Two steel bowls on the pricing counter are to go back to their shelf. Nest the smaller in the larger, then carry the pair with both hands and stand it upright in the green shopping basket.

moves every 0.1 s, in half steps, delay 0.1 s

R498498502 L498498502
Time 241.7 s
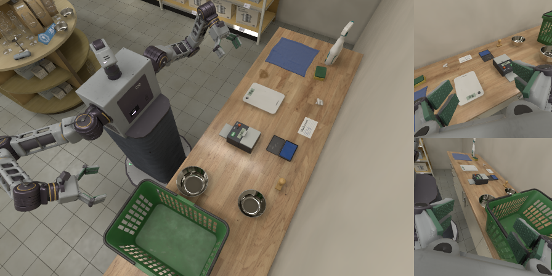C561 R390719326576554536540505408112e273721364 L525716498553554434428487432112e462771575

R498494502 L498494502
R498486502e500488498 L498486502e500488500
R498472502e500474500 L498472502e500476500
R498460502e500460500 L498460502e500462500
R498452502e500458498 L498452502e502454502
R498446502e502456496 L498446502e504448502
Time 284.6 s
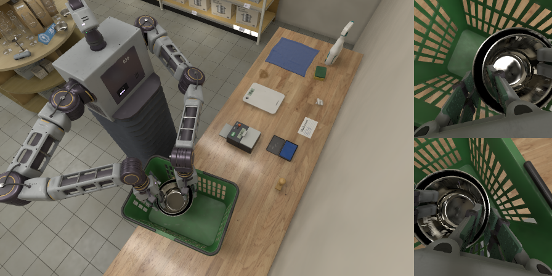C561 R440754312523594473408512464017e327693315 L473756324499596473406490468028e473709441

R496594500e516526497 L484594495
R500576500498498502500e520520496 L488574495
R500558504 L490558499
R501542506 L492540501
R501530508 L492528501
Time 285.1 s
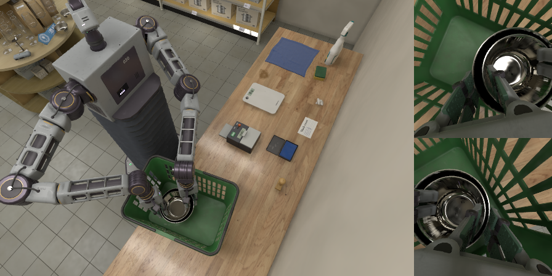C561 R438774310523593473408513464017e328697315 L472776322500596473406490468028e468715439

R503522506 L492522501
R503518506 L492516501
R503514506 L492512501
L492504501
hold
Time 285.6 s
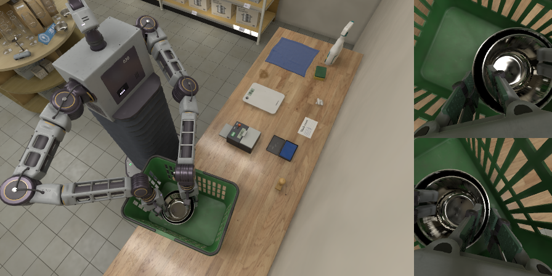C561 R438782310523593473408513464017e330699315 L471784322500596473406491468028e466718439

hold
L492496501
R501498506500498504518 L492496501502502498518
hold
hold
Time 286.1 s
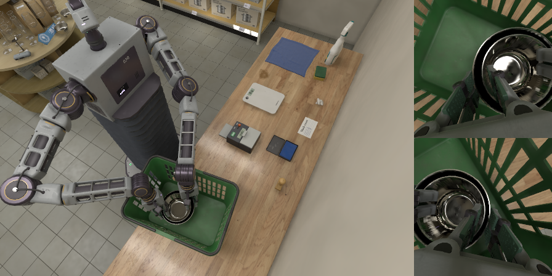C561 R439782310523593473408512463023e330699315 L471784322499596472406490468031e466718439

hold
R500490504 L501490506500500498500
R500476504 L501476506
R498456504 L501456506
R498434502 L499434506
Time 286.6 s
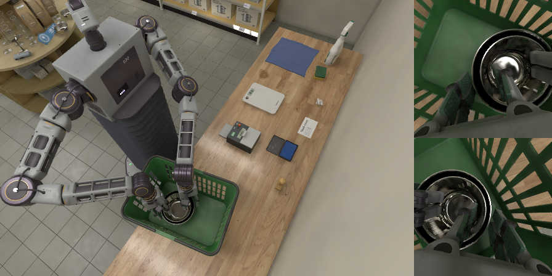C561 R439779311522594473408511463035e331699315 L471781322501596473405492469047e466717439

R500418502 L501418506
R502406504 L501406508
R503400508 L503402510
R509396513 L503396512e510464497
R511398515 L507396515
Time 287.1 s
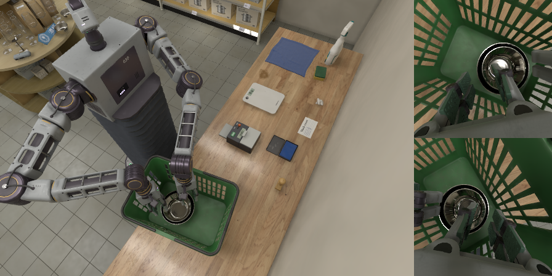C561 R439757312522594473408511463035e327694315 L471759323501596473405492469047e472710440

R514400519 L510398519
R518406524 L512402523
R522406528 L514400527
R523410532 L517406532
R525416536e547486488 L519412536
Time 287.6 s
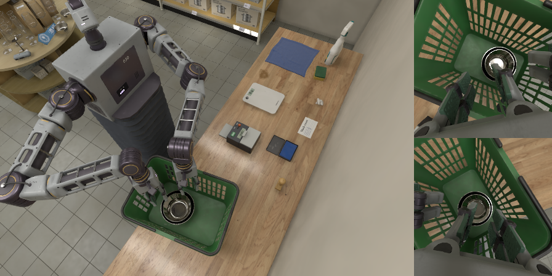C561 R443733317522594472408511463035e332691313 L474734328501596473405492469047e478700442

R525430534498496500525 L520428542500500500514
R526454526494486499500 L516454550
R526474520490476499500 L515474558
R528488521486470497500 L514484564
R534490525486468497500 L514486570
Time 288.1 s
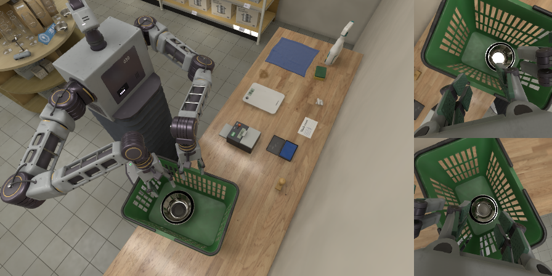C561 R451720323527591470414509449060e342689311 L480720341501596472405492469061e489697453

R538494529486466497500 L514486570e530516543
R541496532486466497500 L516486572e528518545
R543502536486468497500 L516486570e526514545
R547508540486468497500 L514486570e524514544
R548512543484468497500 L514484570e524508546
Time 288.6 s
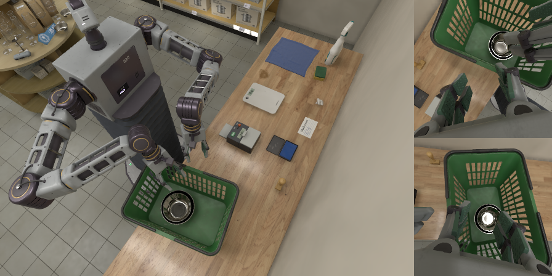C561 R461721330537588469431503428060e348689311 L483717357501596472405492469061e496701464

R552518545486466497500 L516486570e526500550
R556520549486468497500 L516486570e529482557
R556522551486470497500 L514486566e525482554
R550522549488472495500 L513488559
R541518538490478495500 L508490547
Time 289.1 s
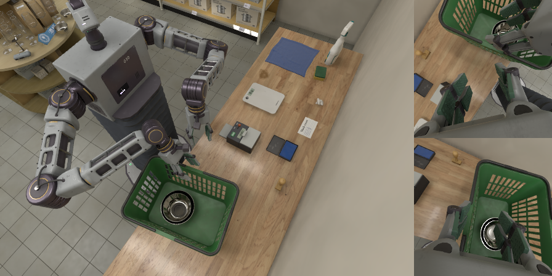C561 R476727343548582470456494410060e362693311 L488713375501596472405492469061e504700481

R528516529494484497500 L505492533
R516508518496490500500 L502494520502500500500
R507502509 L499496510
hold
hold
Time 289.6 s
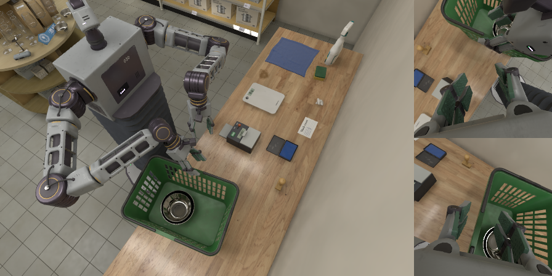C561 R481730346551581472463491407060e366694312 L488713379501596473405492469061e505700484

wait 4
R500496504
hold
hold
R498518500
R498538496
R498558496
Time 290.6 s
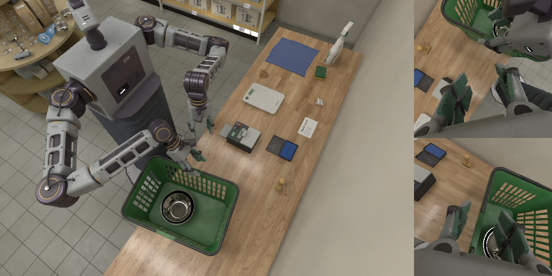C561 R481734346551581472463491407060e365696312 L488713379501596473405492469061e505700484

R500560498
R498554500
R498538502
R498518504
hold
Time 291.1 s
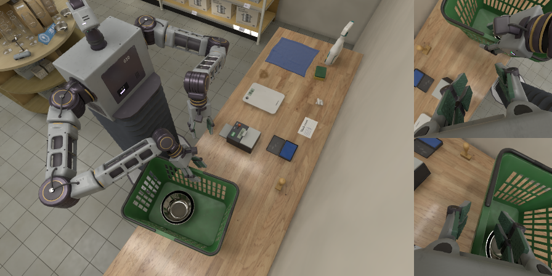C561 R481746345551581472463491407060e364700313 L488713379501596473405492469061e505700484

hold
R500496504500500500460
R500496502500500500460
R500496502500500500460
R500496502500500500460
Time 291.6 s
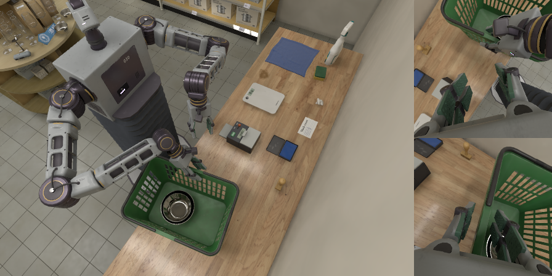C561 R481746345551581472463491407034e364700313 L488713379501596473405492469061e505700484

R500496504500500500476
hold
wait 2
R498498502
R494498495500502498500
R491498483500504498500
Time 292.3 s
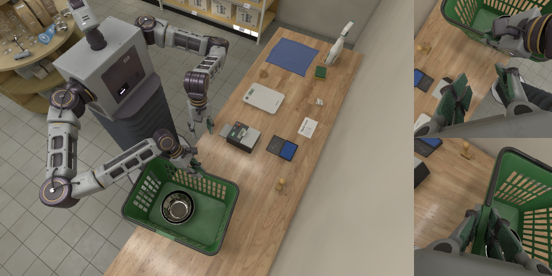C561 R481746345551581472464491407017e364700313 L488713379501596473405492469061e505700484

R487498467502506498500
R484498454502506498500
R481498444502508498500
R480498436502508498500
R478498434502510498500
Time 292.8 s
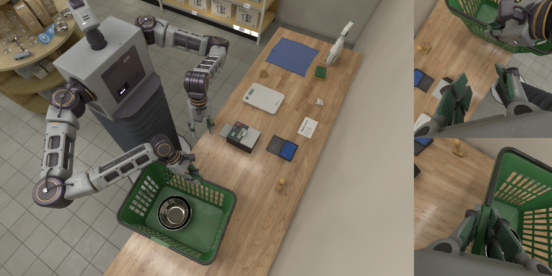C561 R478746336550581469460490409017e358700312 L488713379501596473405492469061e505700484

R478498436502508498500e462486497
R477498440500508498500
R479498442500508498500
R484498452
R487498463500504498500
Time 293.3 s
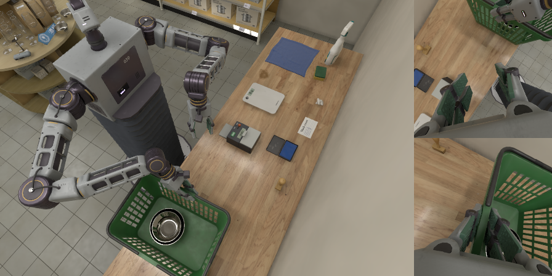C561 R472746318547581466453490412017e348697311 L488713379501596473405492469061e505700484

R490498475
R493498485500502498540
R498498496500500498540
R500498502500500498540
R500494504500500498533
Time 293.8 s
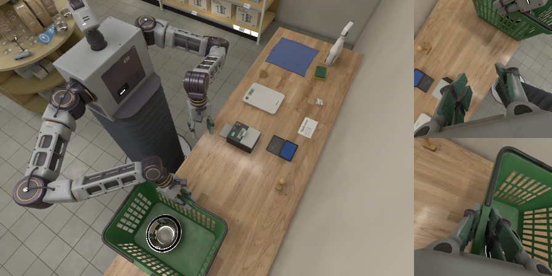C561 R471746312547581465452491413027e346696312 L488713379501596473405492469061e505700484

hold
hold
R499492506500500500500
R500476504
R498454504
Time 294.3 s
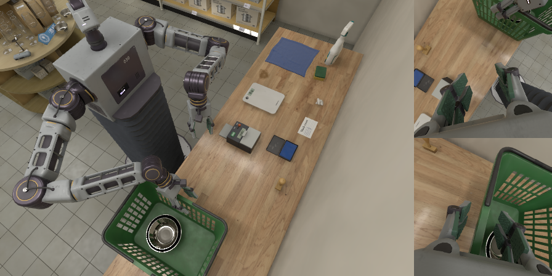C561 R471746313548581466452491413060e345696312 L488713379501596473405492469061e505700484

R493430507
R489416511
R481408514
R472410520
R464420525e484474501
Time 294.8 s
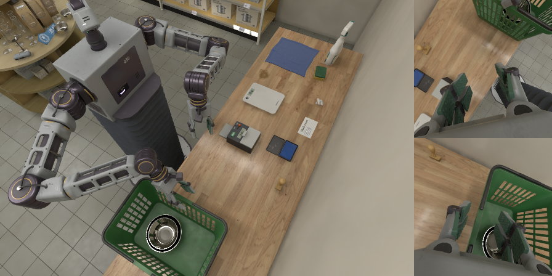C561 R468727314548581466452491413060e343691311 L488713379501596473405492469061e505700484

R457430530
R459450528
R466468523
R481484514
hold
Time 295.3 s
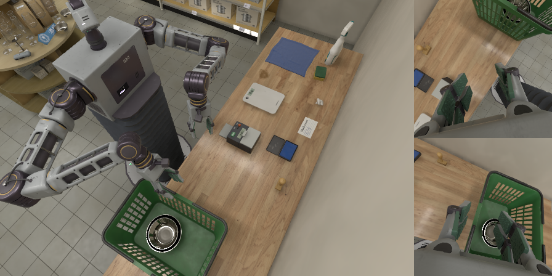C561 R458713320548581465452491413060e337687312 L488713379501596473405492469061e505700484

hold
hold
hold
hold
hold
